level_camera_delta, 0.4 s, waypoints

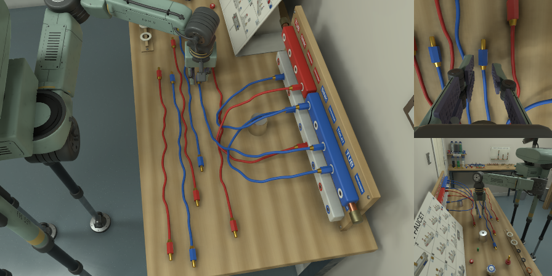R -22 889 752, -5 98 21, 100 4 4, 26. Base. Camera 935, 0 86 52, 100 0 0

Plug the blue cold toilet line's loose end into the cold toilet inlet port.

R499524500500500500500 B500500500
